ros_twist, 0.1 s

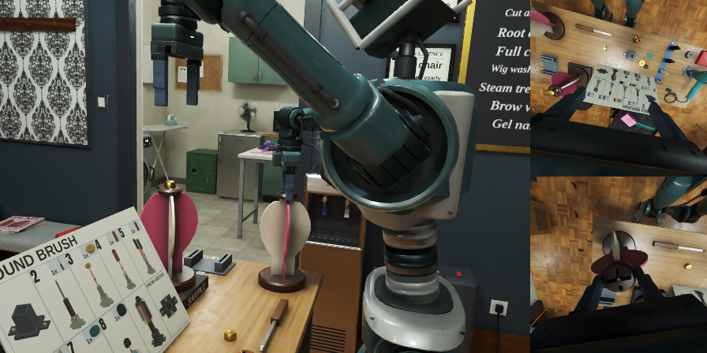R 296 -324 1068, 0 -1 -100, -36 93 -1, 56. L 414 118 1319, 1 -1 -100, 0 100 -1, 110. Base. Camera 59 831 1333, 25 -95 -18, -96 -26 5

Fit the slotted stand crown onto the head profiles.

right_twist: {linear: {x: 0.001, y: 0.000, z: -0.012}, angular: {x: 0.00, y: 0.00, z: -0.25}}
right_gripper: {position: 0.047}
left_twist: {linear: {x: 0.000, y: 0.000, z: 0.000}, angular: {x: 0.00, y: 0.00, z: 0.00}}
left_gripper: {position: 0.110}
cmd_vel: {linear: {x: 0.000, y: 0.000}, angular: {z: 0.00}}
